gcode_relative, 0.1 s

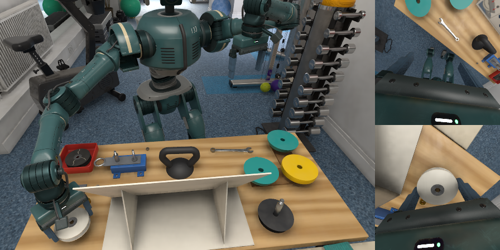R 509 -551 46, 1 0 -100, 32 -95 0, 89. L 404 103 311, 0 0 -100, 0 -100 0, 110. Base. Camera 935 -423 655, -68 38 -63, 49 87 0

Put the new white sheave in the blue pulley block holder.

T1 G91 G1 X-3.4 Y1.3 Z19.3 A0.0 B0.0 C0.0 S79.4
